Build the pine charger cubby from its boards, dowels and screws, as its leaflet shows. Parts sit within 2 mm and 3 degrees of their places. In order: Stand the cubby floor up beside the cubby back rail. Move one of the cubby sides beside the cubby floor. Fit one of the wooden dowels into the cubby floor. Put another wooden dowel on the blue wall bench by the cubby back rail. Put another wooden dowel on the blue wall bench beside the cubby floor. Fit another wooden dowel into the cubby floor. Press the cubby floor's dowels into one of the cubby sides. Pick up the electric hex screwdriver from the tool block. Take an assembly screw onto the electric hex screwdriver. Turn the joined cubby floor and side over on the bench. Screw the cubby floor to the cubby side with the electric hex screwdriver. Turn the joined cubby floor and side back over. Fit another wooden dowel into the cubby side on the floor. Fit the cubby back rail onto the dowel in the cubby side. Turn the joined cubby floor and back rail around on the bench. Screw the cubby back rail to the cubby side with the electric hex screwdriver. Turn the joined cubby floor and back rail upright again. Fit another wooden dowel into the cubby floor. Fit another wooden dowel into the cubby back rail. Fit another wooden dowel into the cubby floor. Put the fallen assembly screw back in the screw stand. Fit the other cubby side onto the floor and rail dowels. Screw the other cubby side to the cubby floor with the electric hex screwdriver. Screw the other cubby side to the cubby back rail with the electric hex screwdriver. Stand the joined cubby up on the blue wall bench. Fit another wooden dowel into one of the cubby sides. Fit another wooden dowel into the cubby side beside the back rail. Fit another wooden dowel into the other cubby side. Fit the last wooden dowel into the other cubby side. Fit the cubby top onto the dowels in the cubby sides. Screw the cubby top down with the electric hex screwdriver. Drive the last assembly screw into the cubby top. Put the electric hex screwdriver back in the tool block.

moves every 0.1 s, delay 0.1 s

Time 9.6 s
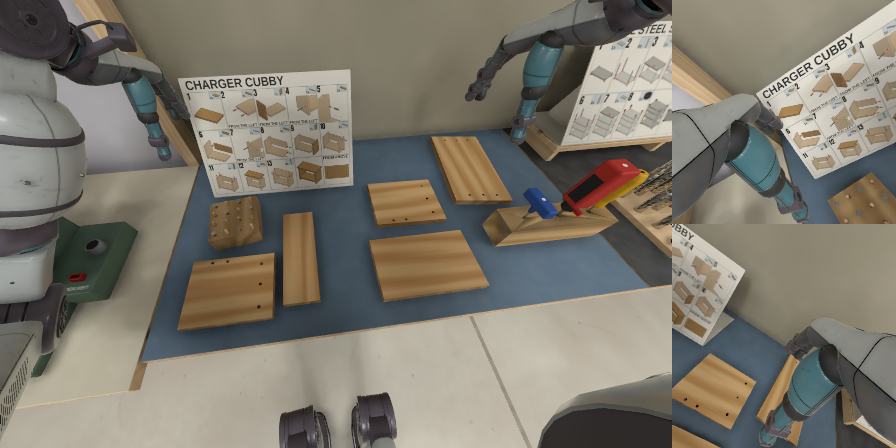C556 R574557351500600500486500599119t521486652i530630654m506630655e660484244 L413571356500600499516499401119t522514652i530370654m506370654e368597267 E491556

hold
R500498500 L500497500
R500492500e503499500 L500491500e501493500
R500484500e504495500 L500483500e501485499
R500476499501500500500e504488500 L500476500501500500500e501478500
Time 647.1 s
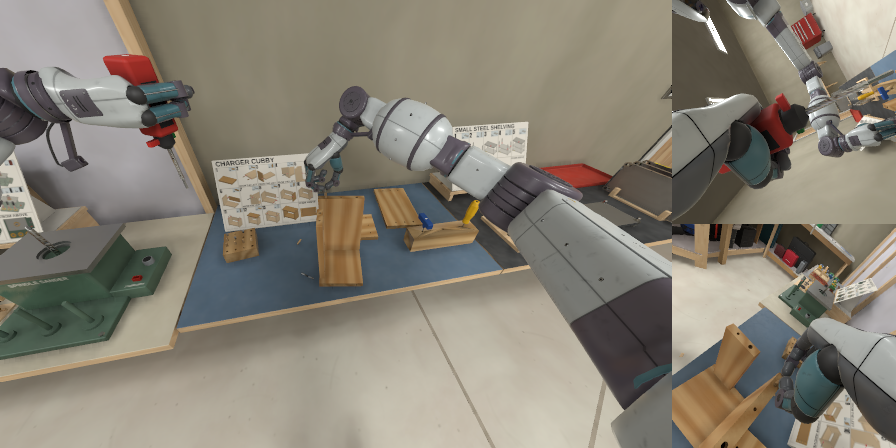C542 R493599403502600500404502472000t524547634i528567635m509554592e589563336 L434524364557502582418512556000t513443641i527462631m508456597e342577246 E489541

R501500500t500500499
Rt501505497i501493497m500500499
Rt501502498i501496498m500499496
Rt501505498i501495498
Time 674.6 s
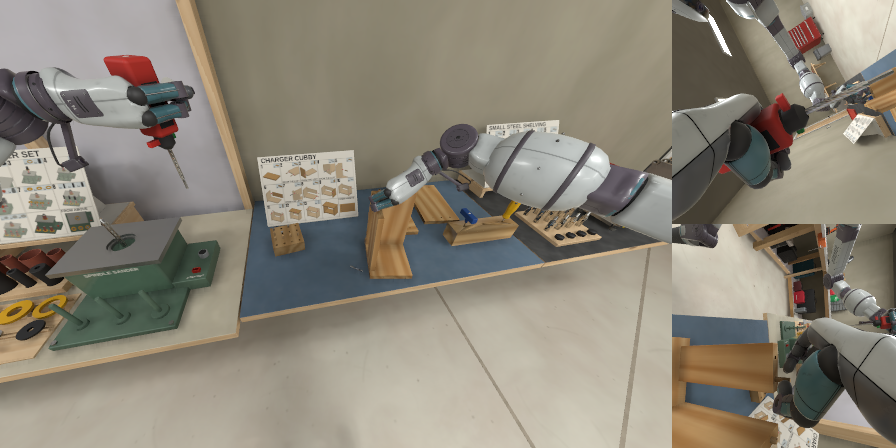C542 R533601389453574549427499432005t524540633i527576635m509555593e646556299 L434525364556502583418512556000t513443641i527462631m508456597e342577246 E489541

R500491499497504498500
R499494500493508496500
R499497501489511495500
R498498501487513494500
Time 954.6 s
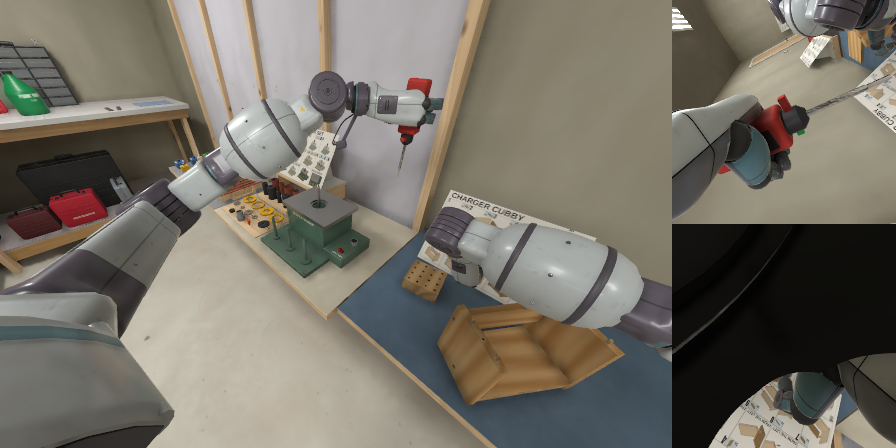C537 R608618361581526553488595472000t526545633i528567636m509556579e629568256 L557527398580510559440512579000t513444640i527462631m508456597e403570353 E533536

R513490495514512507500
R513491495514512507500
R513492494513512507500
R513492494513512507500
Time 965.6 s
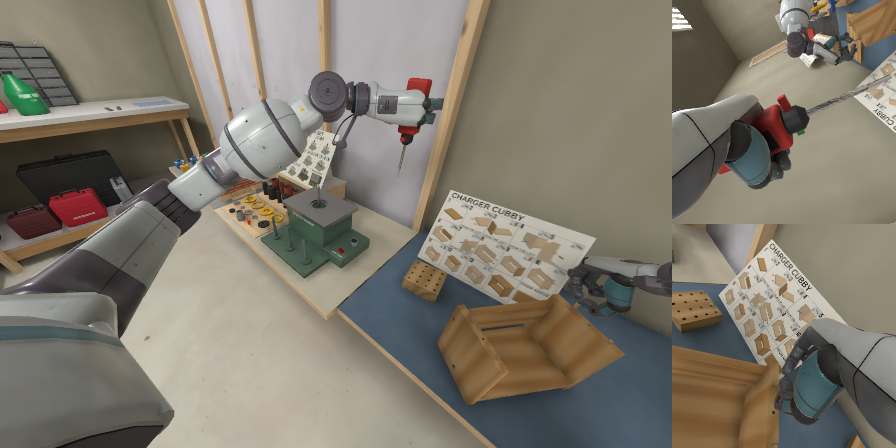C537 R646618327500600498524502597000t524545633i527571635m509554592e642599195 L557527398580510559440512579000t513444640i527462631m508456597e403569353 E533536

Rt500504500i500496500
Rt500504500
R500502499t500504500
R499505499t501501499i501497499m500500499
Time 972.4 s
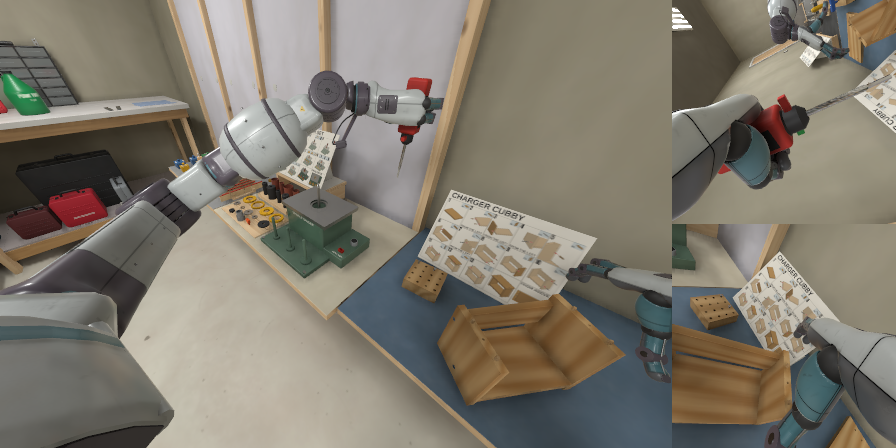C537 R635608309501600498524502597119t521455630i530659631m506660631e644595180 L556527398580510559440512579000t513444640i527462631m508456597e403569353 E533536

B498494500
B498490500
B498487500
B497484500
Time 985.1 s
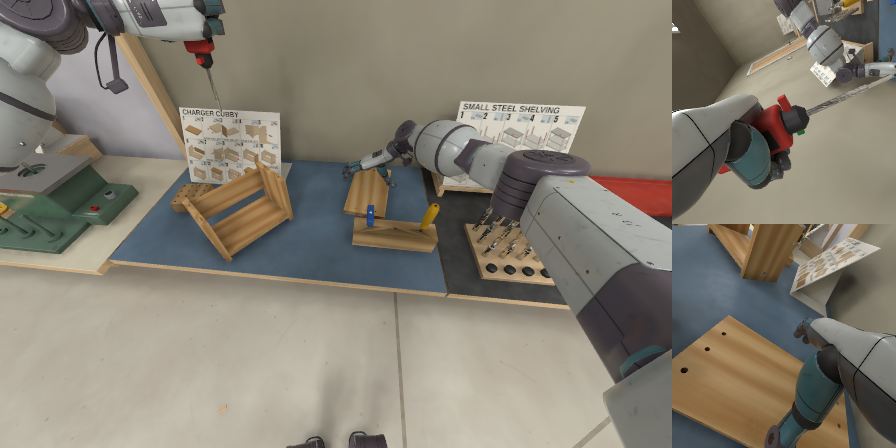C551 R537658433498600499403499524119t521455630i530659631m506660631e592570329 L440521400527510596404511525000t513444640i527462631m508456597e346564271 E495550

R502517500
R502522500
R500518501
R499511500
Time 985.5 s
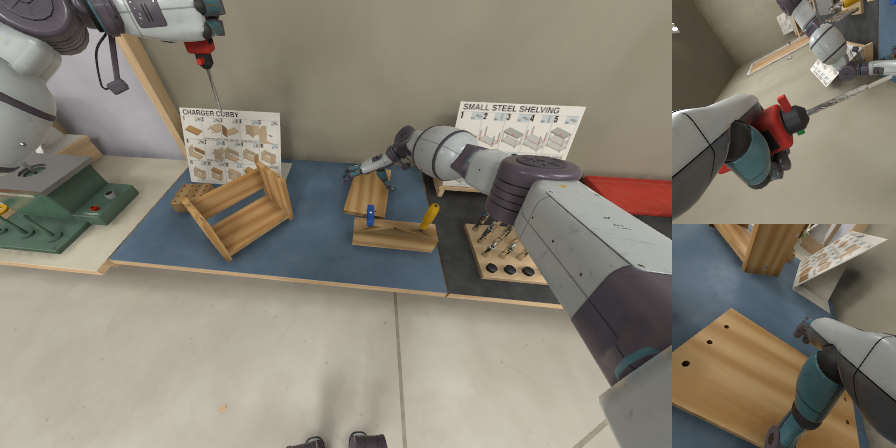C551 R538663432499600499403499525119t521455630i530659631m506660631e590573328 L440522400527510596404512525000t513444640i527462631m508456597e346564271 E495550

hold
hold
hold
Rt500502501i500498502m500499502
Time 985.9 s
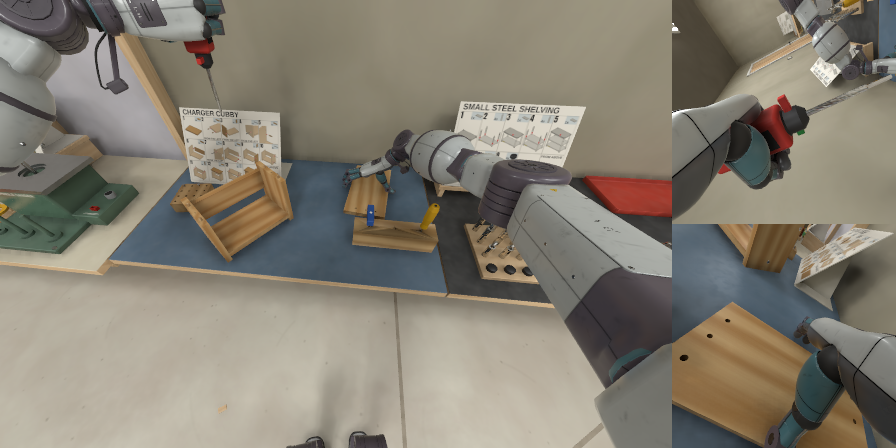C551 R538666432499600499403499525119t521455630i530659631m506660631e588575329 L440521400527510596404511525000t513444640i527462631m508456597e346564271 E495550

Rt500506504i500495505m500495505
Rt500508508i500491508m500492508
Rt500511510i500490509m500489509
Rt500507508i500489510m500489510
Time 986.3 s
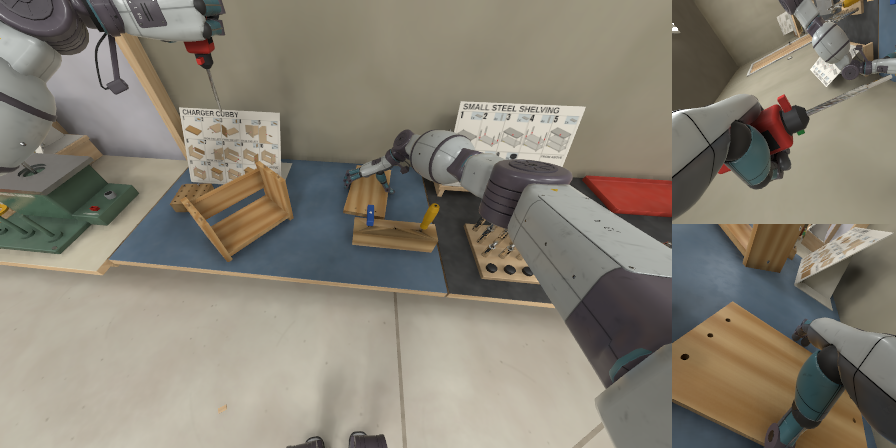C551 R538666432500600499403500525119t521459634i530653637m506654637e588575329 L440522400527510596404511525000t513444640i527462631m508456597e346564271 E495550

Rt500503500i500500499m500501498
Rt500503500i500502497m500504496
Ri500500498m500502497
Rt500508507i500496503m500497503
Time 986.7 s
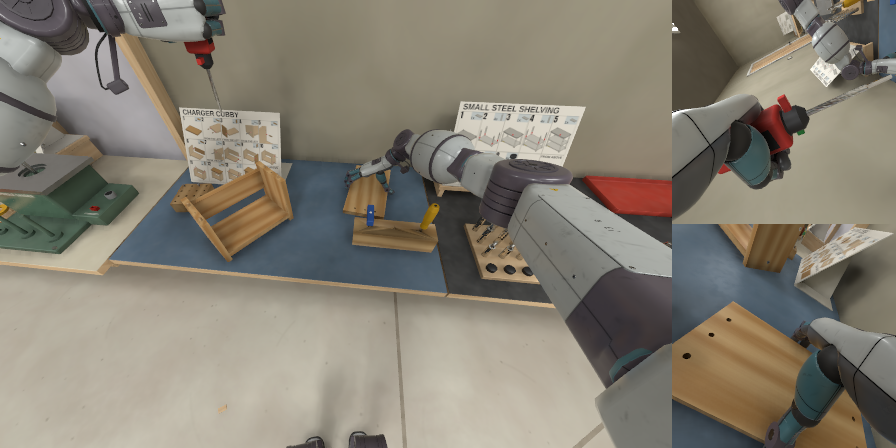C551 R538666432500600499403500525119t521461634i530650639m506652639e588575329 L440522400527510596404512525000t513444640i527462631m508456597e346564271 E495550

hold
hold
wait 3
Rt500505503
hold
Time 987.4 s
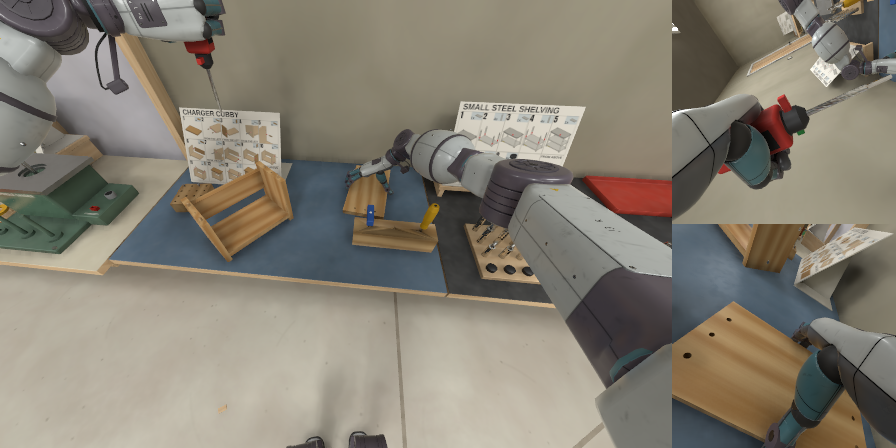C551 R538666433499600499403500525119t521463638i530648641m506648642e588575329 L440521400527510596404511525000t513444640i527462631m508456597e346564271 E495550

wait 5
Ri500496502m500499500
hold
hold
Rt499503501i500495502m500498500
R499500500
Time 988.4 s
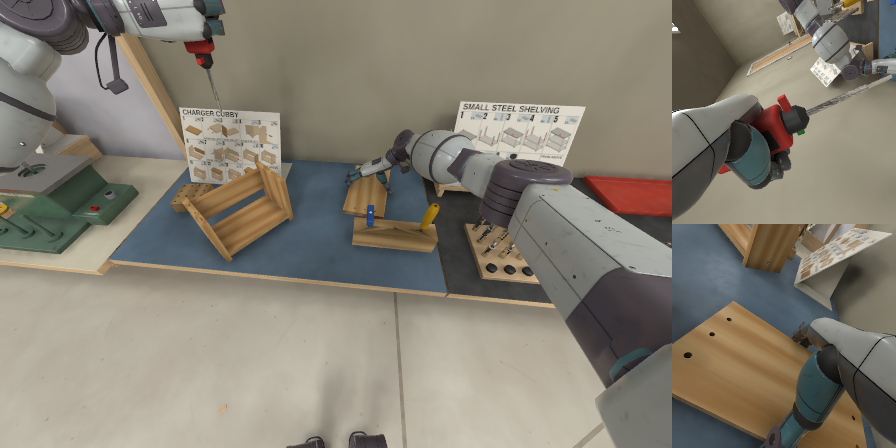C551 R538666433499600499403499525119t522465640i530648641m506648642e588575329 L440521400527510596404511525000t513444640i527462631m508456597e346564271 E495550

Rt498502501i500493503m500497501
hold
Rt498501501i500491505m500495502
hold
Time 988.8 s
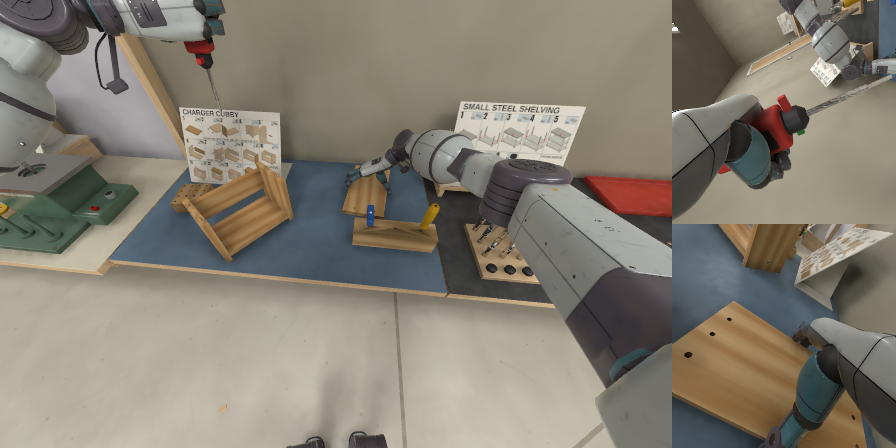C551 R538666432499600499403500525119t522466640i530648641m506648642e588575328 L440522400527510596404511525000t513444640i527462631m508456597e346564271 E495550

Rt498504502i500491504
hold
Rt498506503i500491504m500496502
hold
Rt498507503i500490504m500495501
hold
Rt498507504i500488505m500494502
hold
Rt498508504i500487505m500493502
R501500500
Rt498510504i500486505m500493502
hold
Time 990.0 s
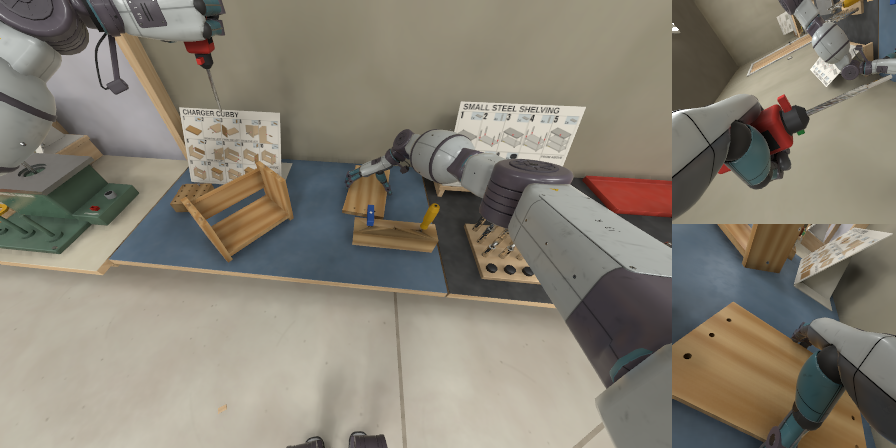C551 R538666432499600499403500526119t521466640i530647642m506647643e588575329 L440522400527510596404512525000t513444640i527462631m508456597e346564271 E495550

Rt499511505i500485506m500492502
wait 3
R486500498500502500500i499484506m500491502e501496501
R471500497500503500500e498495501
R461500495500504500500e496495502
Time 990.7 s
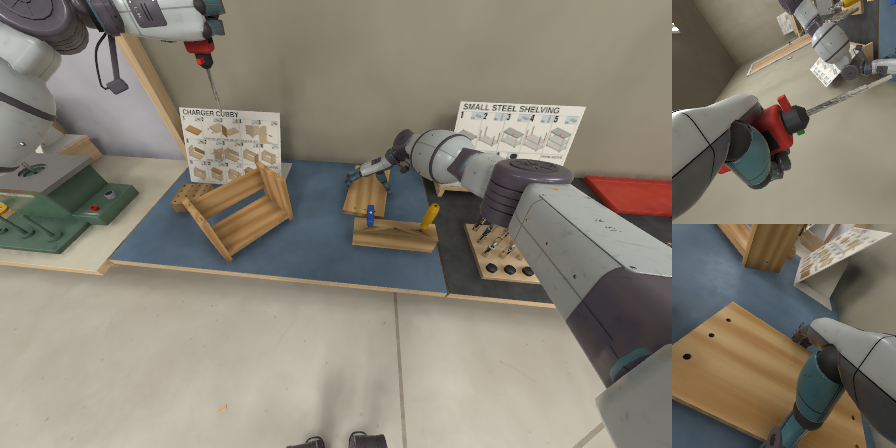C551 R537666432499600499404500527119t521467640i530646642m506646643e588574329 L440521400527510596404511525000t513444640i527462631m508456597e346564271 E495550

R461500493500504500500e497496501
R462500489501505500500e503496501
R463501485501505500500e506495500
R466501481500505501500e508493500
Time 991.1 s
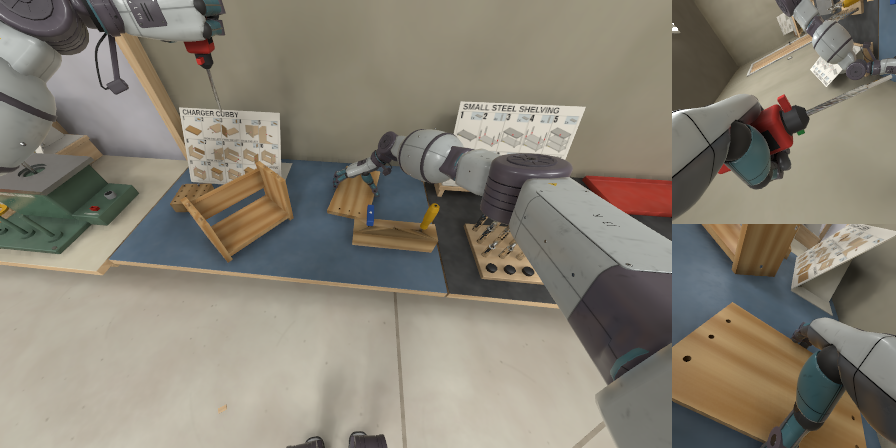C551 R522666430500600499405500533119t520467640i530646642m506646643e588572329 L440522400527510596404512525000t513444640i527462631m508456597e346564271 E495550

R468501477500505501500
R472501473500506501500t503511505m500491503
R474502470500506501500
R477502467500506501500
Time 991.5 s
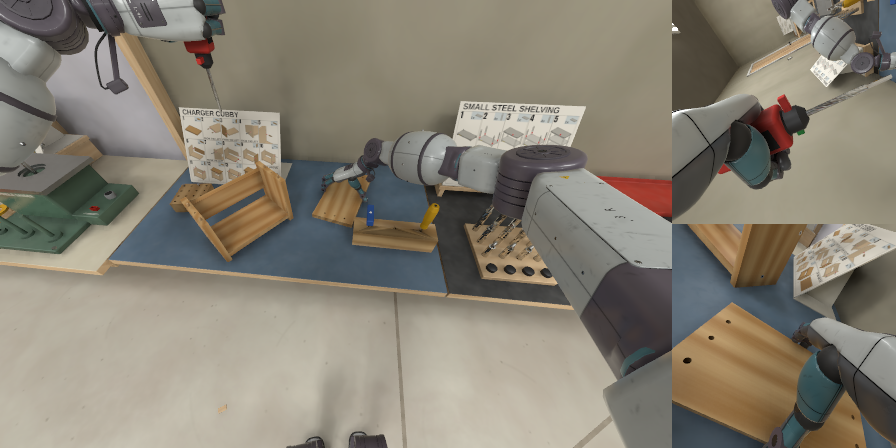C551 R510665422500600500408500540119t518467640i530646642m506646643e591568329 L440521400527510596404511525000t513444640i527462631m508456597e346564271 E495550

R479502466500506501500e510479501
R479502466500506501500e506475503
R480503466500506501500e501473504
R480503466500506500500
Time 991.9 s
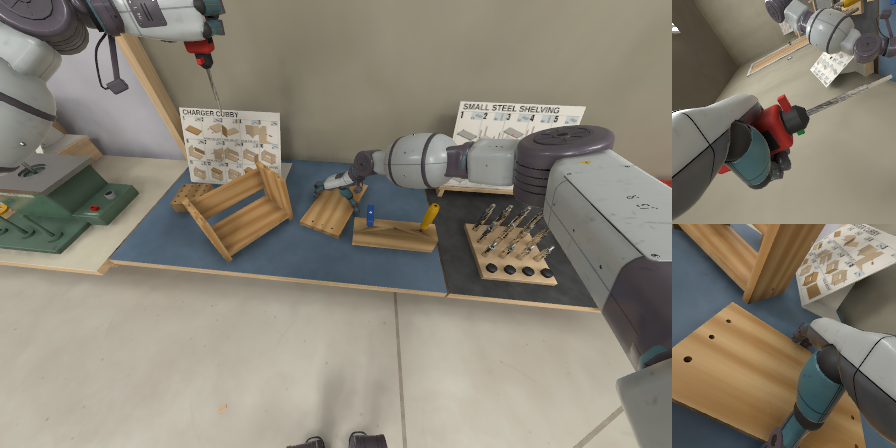C551 R501665410500600500412500547119t519468641i530646642m505646643e595559330 L440521400527510596404511525000t513444640i527462631m508456597e346564271 E495550

R482503467500505500500t505510505m500489503e496476504
R488503477499503501500e498489502
R495503489e500498500
Re500501500
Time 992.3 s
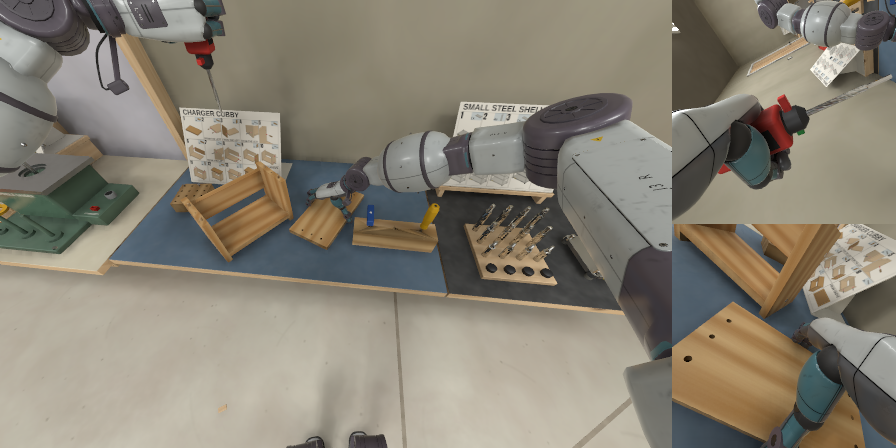C551 R494665399500600500415500552119t520467641i529646642m505646643e595550332 L440522400527510596404512525000t513444640i527462631m508456597e346565271 E495550

hold
R499503497500501500500
R495503489e502501499
R490503480500502500500e504505498
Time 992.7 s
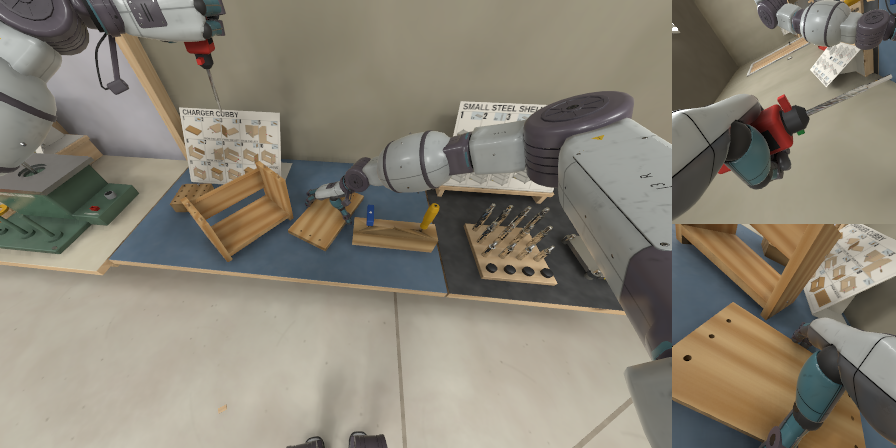C551 R494665399500600500415500553119t521467641i529646642m505646643e594549332 L440522400527510596404511525000t513444640i527462631m508456597e346564271 E495550

R488503475500503500500e505505498
R489503473500503500500e505504498
R492503472e508505496
R495503472500499500500e510506495
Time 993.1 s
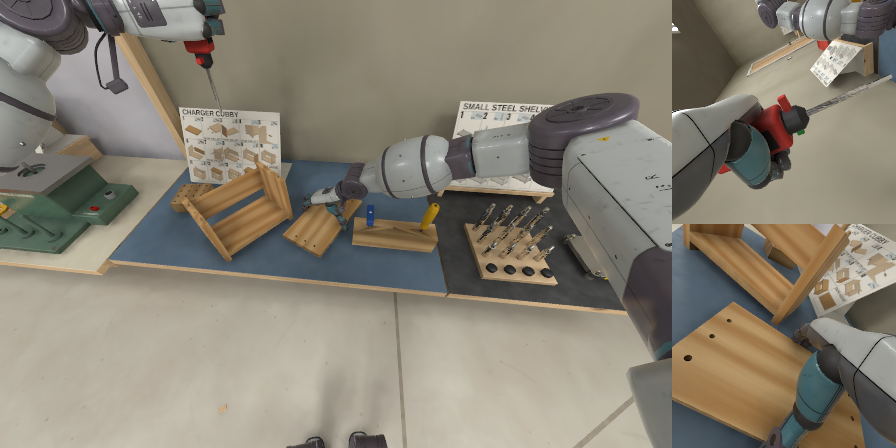C551 R490665390500600500417500555119t521467641i529646642m505646643e596550331 L440521400527510596404511525000t513444640i527462631m508456597e346564271 E495550

R495503472500496500500i500484506e508504496
R494503471500494500500e505502498
R491503471500493501500e501500500
R488503470499493501500t500511505m501490503e499501500
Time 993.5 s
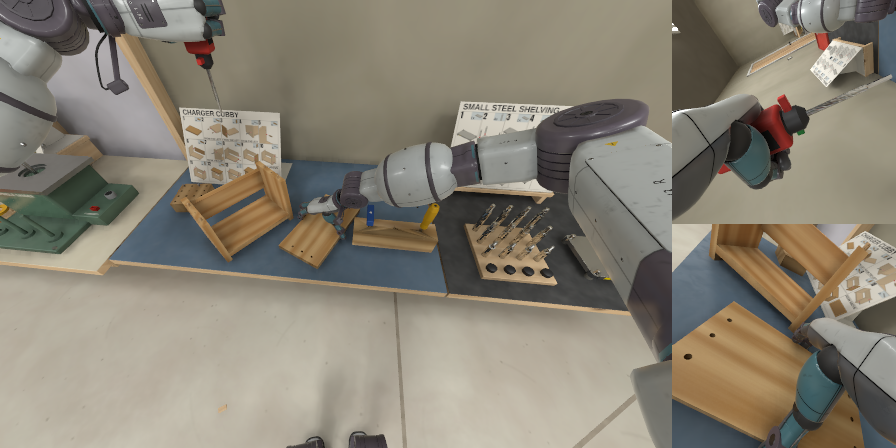C551 R488665380500600500414500552119t522467641i529646642m505646643e599551329 L440522400527510596404511525000t513444640i527462631m508456597e346564271 E495550

R485503468499494500500
R484503467500495500500
R485504465
R487503464
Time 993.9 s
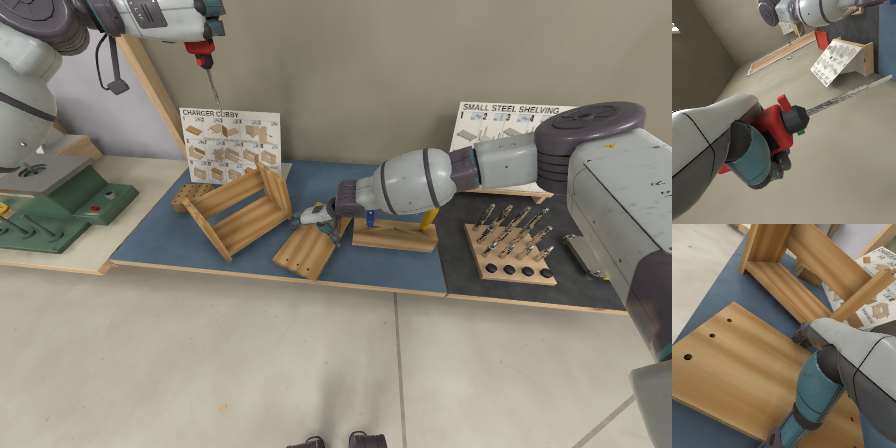C551 R482665369500600500411500545119t521467641i529646642m504646643e599552329 L440522400527510596404511525000t513444640i527462631m508456597e346565271 E495550

R489503463
R492503463t500511505i500483506m502490503
R494503462500500501500e508518493
R496503462500501501500
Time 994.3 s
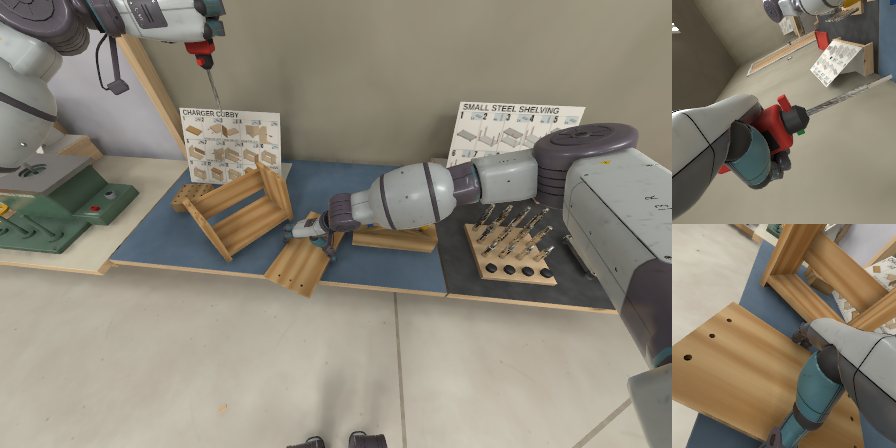C551 R478665355500600500410500544119t521467641i529646642m505646643e602559327 L440522400527510596404511525000t513444640i527462631m508456597e346564271 E495550

R499503463
R500503465500502501500
R500503476
hold
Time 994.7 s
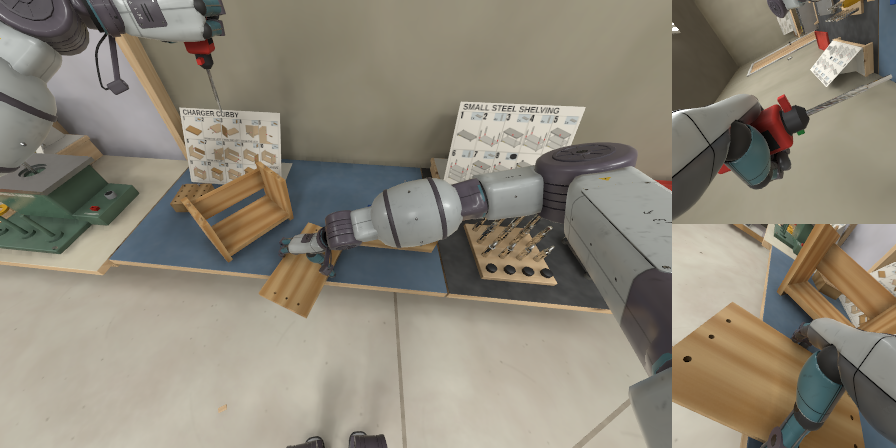C551 R477665341500600500411500545119t519467641i530646642m506646643e606566324 L440522400527510596404512525000t513444640i527462631m508456597e346564271 E495550

hold
R500503498
R500503497
R499503493t503510505m500489503
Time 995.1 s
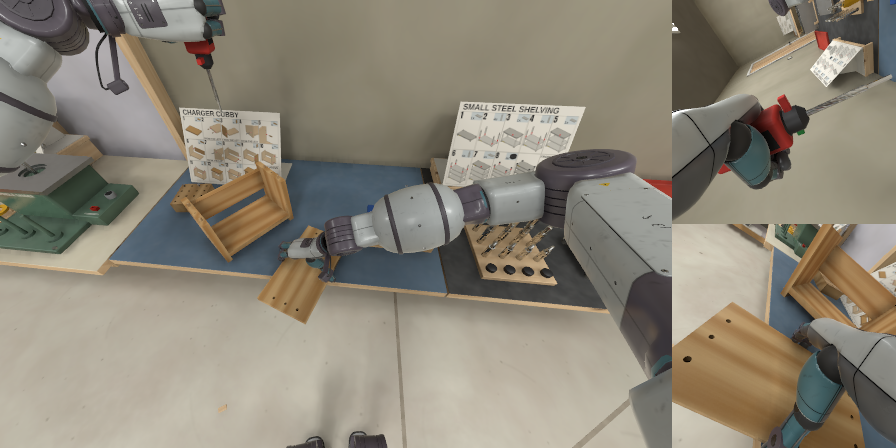C551 R477665338500600500411500546119t519467641i530646642m506646643e606567323 L440522400527510596404511525000t513444640i527462631m508456597e346564271 E495550

R499503487
R499503484e502507498
R499503484e501507498
R499503490e501507497
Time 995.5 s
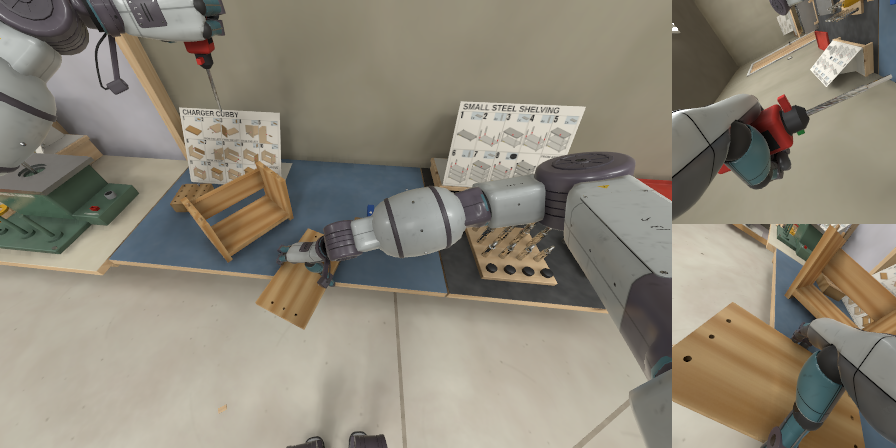C551 R476665334500600500411500546119t520467641i530646642m505646643e606568323 L440521400527510596404511525000t513444640i527462631m508456597e346564271 E495550

hold
R500503498
hold
Rt502508504i499487505m500492502
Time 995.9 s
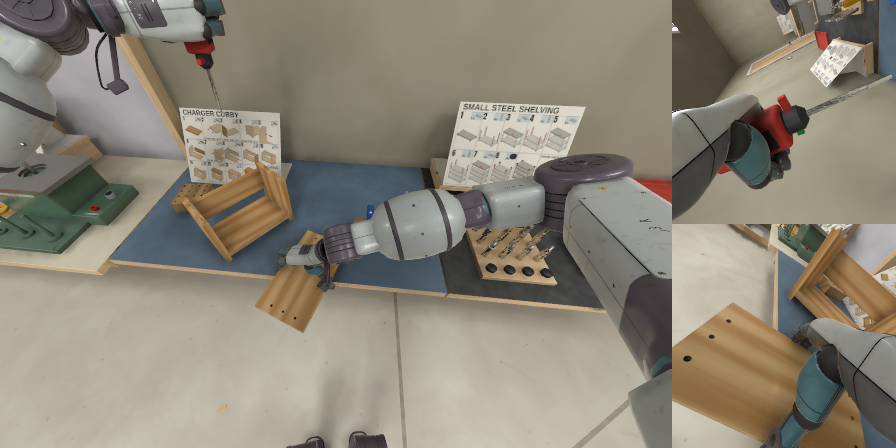C551 R476665333500600500411500546119t521467641i529646642m505646644e606569323 L440522400527510596404511525000t513444640i527462631m508456597e346564271 E495550

Rt501503501i500496502m500497501
Rt500499500i500501500m500501500
Rt500499499i500500499m500501499
Rt500498499i500500499
Rt501497499m500500499
Rt501495496i501502498m500502497
Rt502495493i501507494m501508492
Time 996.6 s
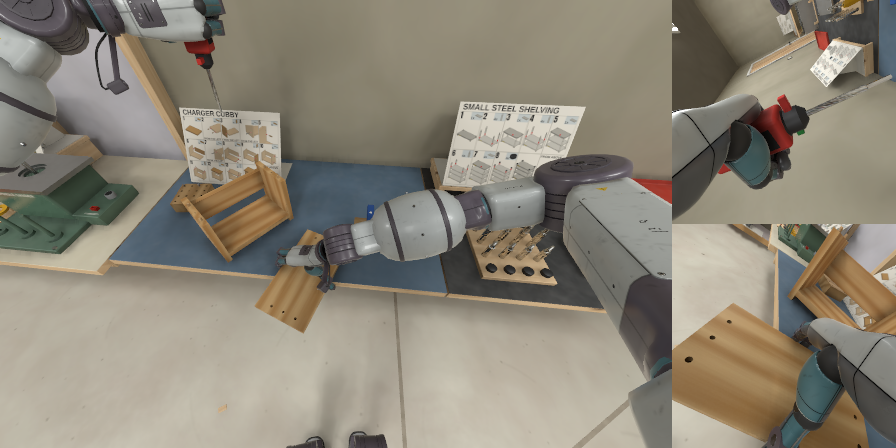C551 R476666332500600500411500546119t520465640i529649640m505649642e606569322 L440522400527510596404511525000t513444640i527462631m508456597e346564271 E495550

Rt502492488i501512489m501512488
Ri500509492m501510492
Rt501495493i500505496m500505496
Rt502496497m500501500
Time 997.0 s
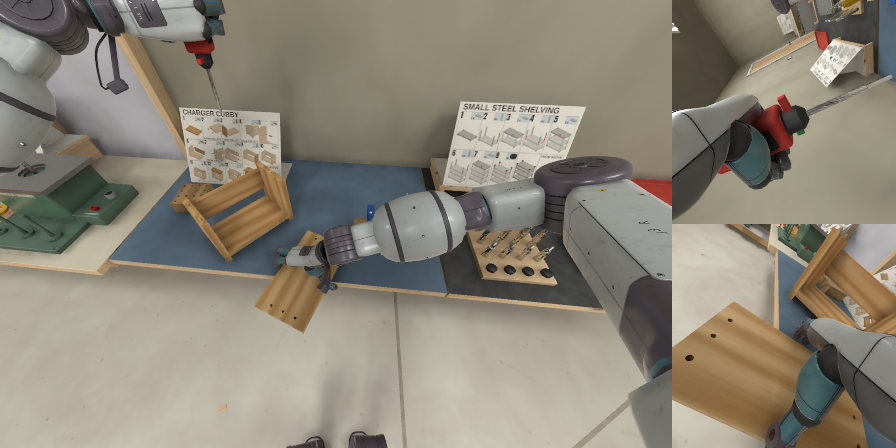C551 R476666332499600500411499546119t520459632i530659631m506659631e607570322 L440522400527510596404511525000t513444640i527462631m508456597e346564271 E495550

hold
Rt502497498
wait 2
R500499500
R500491499
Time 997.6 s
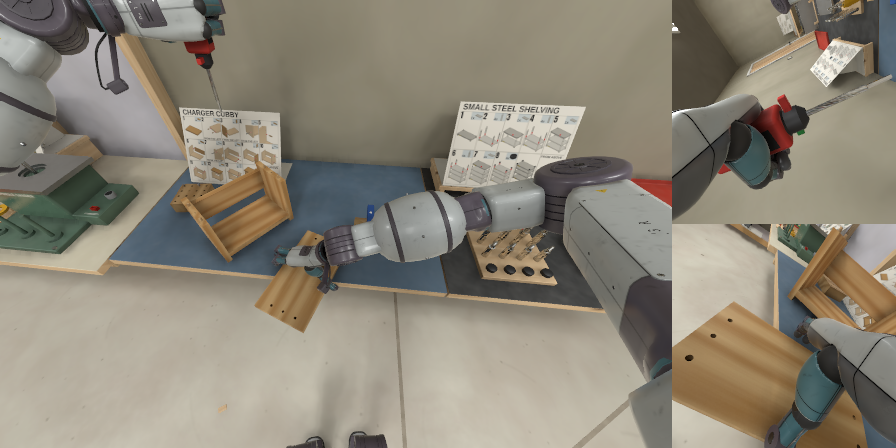C551 R476666332499600500411499546119t521456630i530660630m506660631e607570322 L440522400527510596404511525000t513444640i527462631m508456597e346564271 E495550

R500481499
R500476500
R500477499
R500486499
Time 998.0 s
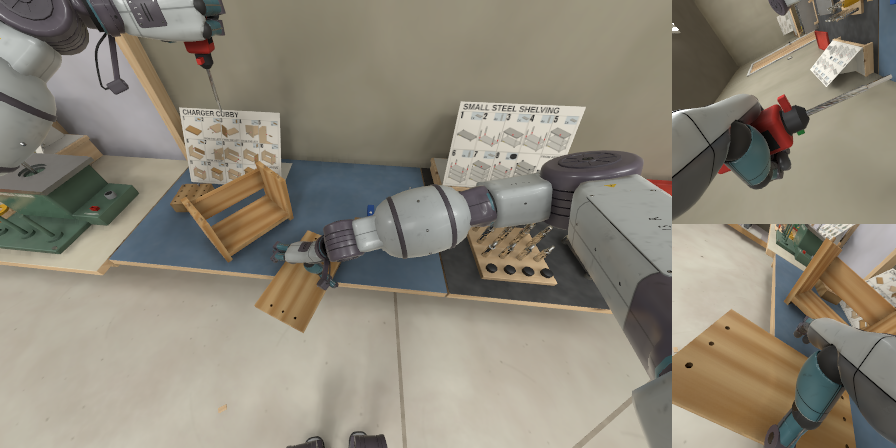C551 R476660332499600500411499546119t521456630i530660630m506660631e608566322 L440522400527510596404511525000t513444640i527462631m508456597e346564271 E495550

R500494500
hold
hold
R503482497502500504500t500502501i500498502m500498502e512493495
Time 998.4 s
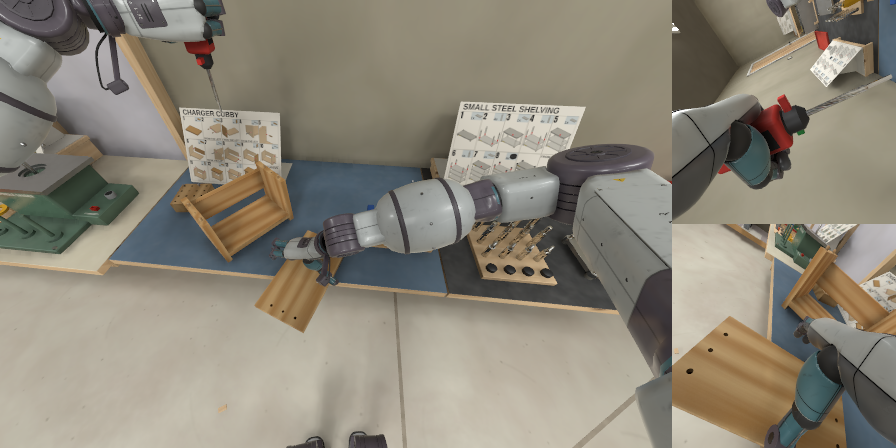C551 R476656332499600500411499546119t521456630i530660630m506660631e608564323 L440522400527510596404512525000t513444640i527462631m508456597e346564271 E495550

R507465494504500508500t500506504i500495505m500495505e527491487
R512458491506500513500t500508509i500491508m500492508e540498476
R515463488508500516500t500511510i500489510m500490510e547511466
R516465488509500518500t500511510i500489510m500489510e549517459
